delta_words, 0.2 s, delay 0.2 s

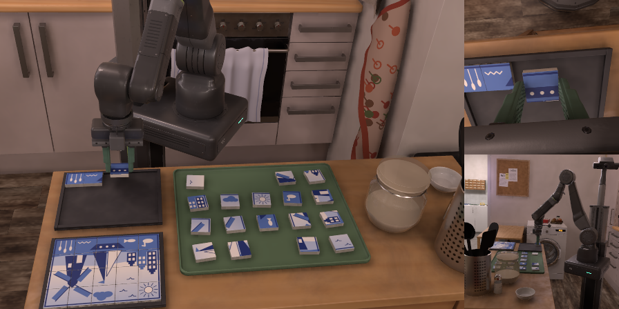R -221 773 959, -3 100 -1, 99 3 14, 41. Base. Camera 825, 3 60 80, 100 -6 0

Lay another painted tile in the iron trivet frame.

R left 17 down 10 near 1 tipaway 0 close 10 B500500500
